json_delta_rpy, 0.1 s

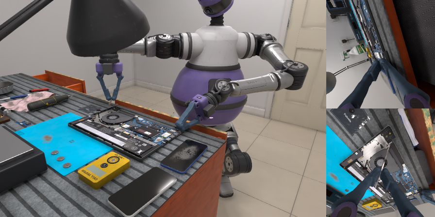R 388 -496 847, 12 -1 -99, 8 100 0, 1. L 524 -267 784, 47 -79 -39, -20 33 -92, 0. Camera 1191 -418 1126, -92 13 -38, 13 99 1

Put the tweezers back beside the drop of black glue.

{"right": {"position": {"x": -10.2, "y": -5.2, "z": 0.0}, "rotation": {"roll": -0.1, "pitch": 0.2, "yaw": -9.3}, "grip": 0.00}, "left": {"position": {"x": 0.0, "y": 0.1, "z": 0.0}}}
